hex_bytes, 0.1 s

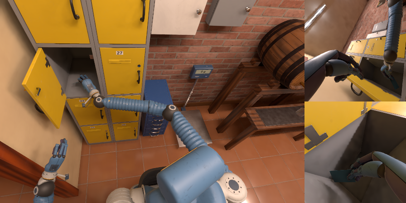R -414 875 802, -59 41 69, -27 -91 31, 0, tips 15 35 144, 23 48 142, 5 48 142, -10 44 136. L -395 870 345, -16 0 99, -57 82 -9, 0, tips 15 -33 144, 22 -50 143, -1 -35 81, -12 -32 71. Camera 1269, 9 79 60, 99 -12 0

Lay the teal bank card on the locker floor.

8027B1843800800800FFF8008008008008008008008008008008008007FF800800800800800FF3800800800800800800800800800800800800
